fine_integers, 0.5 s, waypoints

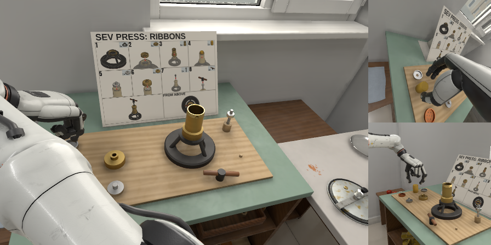R 842 218 95, -1 -1 -100, 56 -83 0, 58, tips 21 27 177, 33 106 178, 8 106 178, -14 57 94, -30 56 84. Camera 343 163 559, 64 -40 -65, -46 -88 10
84243,21774,9477,29995,9247,-150,5815,2083,2677,17683,3331,10612,17798,845,10634,17829,-1447,5653,9404,-3013,5576,8405

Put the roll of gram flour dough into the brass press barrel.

84238,21799,6783,30003,9254,-137,5840,2015,2599,17686,3327,10606,17800,843,10638,17825,-1411,5664,9308,-2965,5579,8353
